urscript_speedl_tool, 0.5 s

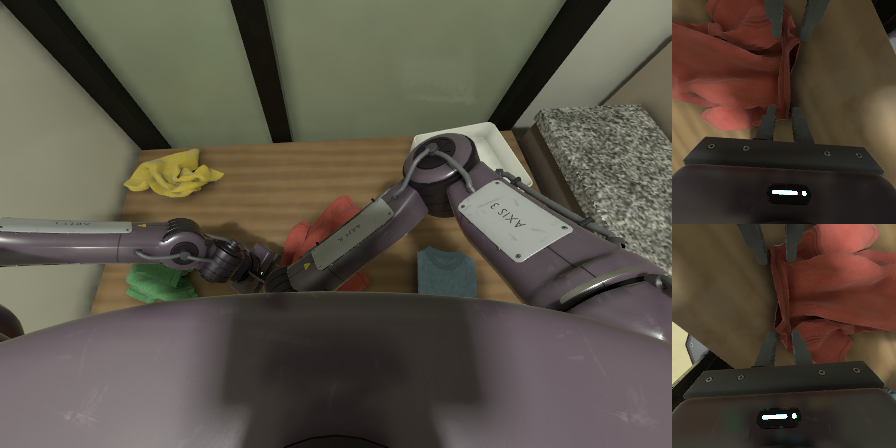R -55 682 124, -5 94 34, 50 -27 82, 22. L -147 682 181, 33 94 11, -51 27 -82, 22. Base. Head 0 64. Camera 723, 0 90 43, 100 0 0

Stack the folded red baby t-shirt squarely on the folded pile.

speedl(in_tool([0.003, -0.004, -0.039, 0.11, -0.01, -0.14]), a=5) # right
rq_move(111) # right
speedl(in_tool([-0.005, 0.012, -0.041, -0.08, -0.04, -0.06]), a=5) # left
rq_move(203) # left
set_base([0.000, 0.000, 0.000])
set_head([0.00, 0.00])
